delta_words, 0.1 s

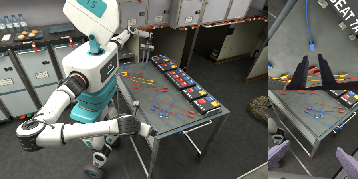R 50 660 499, 28 78 56, 90 0 -44, 128. L 118 850 1448, -14 87 -47, 96 0 -28, 26. Base. Camera 1728, 1 64 77, 100 -1 0

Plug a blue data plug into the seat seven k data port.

R right 0 L down 9 away 1 tipnear 1 ccw 1 tipleft 1 B500500500
